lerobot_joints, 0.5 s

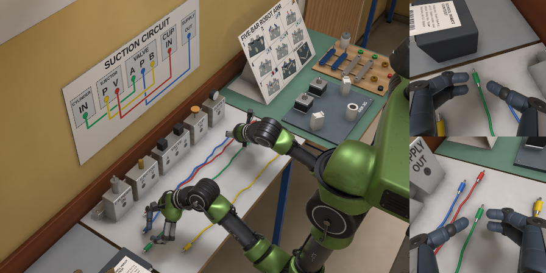R joints -18 3 117 -24 -71 154, 564 -203 56, 29 -57 -77, -89 -45 0, 27, tips 0 -23 129, 12 22 130, -12 22 130. L joints -1 3 117 -12 -67 141, 576 320 56, 26 59 -77, 92 -40 0, 27, tips 0 23 129, 12 -22 130, -12 -22 130. Torso joints 522. Base. Camera -97 996 1384, 41 -59 -70, -82 -57 0
{"right_j1.pos": -17.9, "right_j2.pos": 2.7, "right_j3.pos": 116.9, "right_j4.pos": -24.3, "right_j5.pos": -70.7, "right_j6.pos": 153.7, "right_grip.pos": 22, "right_thumb_x.pos": 0.0, "right_thumb_y.pos": -22.9, "right_thumb_z.pos": 129.4, "right_index_x.pos": 11.5, "right_index_y.pos": 21.6, "right_index_z.pos": 130.3, "right_middle_x.pos": -11.5, "right_middle_y.pos": 21.6, "right_middle_z.pos": 130.3, "left_j1.pos": -0.6, "left_j2.pos": 2.9, "left_j3.pos": 117.0, "left_j4.pos": -12.4, "left_j5.pos": -67.3, "left_j6.pos": 141.1, "left_grip.pos": 22, "left_thumb_x.pos": 0.0, "left_thumb_y.pos": 22.5, "left_thumb_z.pos": 129.1, "left_index_x.pos": 11.5, "left_index_y.pos": -21.8, "left_index_z.pos": 130.3, "left_middle_x.pos": -11.5, "left_middle_y.pos": -21.8, "left_middle_z.pos": 130.2, "t1.pos": 521.8, "forward.pos": 0.0, "left.pos": 0.0, "turn_left.pos": 0.0}

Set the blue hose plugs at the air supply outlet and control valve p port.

{"right_j1.pos": -10.9, "right_j2.pos": 5.8, "right_j3.pos": 114.0, "right_j4.pos": -12.8, "right_j5.pos": -74.5, "right_j6.pos": 159.0, "right_grip.pos": 22, "right_thumb_x.pos": 0.0, "right_thumb_y.pos": -23.1, "right_thumb_z.pos": 129.5, "right_index_x.pos": 11.5, "right_index_y.pos": 21.8, "right_index_z.pos": 130.4, "right_middle_x.pos": -11.5, "right_middle_y.pos": 21.8, "right_middle_z.pos": 130.4, "left_j1.pos": 5.1, "left_j2.pos": 7.1, "left_j3.pos": 112.3, "left_j4.pos": -2.7, "left_j5.pos": -72.5, "left_j6.pos": 147.1, "left_grip.pos": 22, "left_thumb_x.pos": 0.0, "left_thumb_y.pos": 22.7, "left_thumb_z.pos": 129.2, "left_index_x.pos": 11.5, "left_index_y.pos": -22.0, "left_index_z.pos": 130.3, "left_middle_x.pos": -11.5, "left_middle_y.pos": -21.9, "left_middle_z.pos": 130.2, "t1.pos": 521.8, "forward.pos": 0.1, "left.pos": 0.0, "turn_left.pos": 0.0}
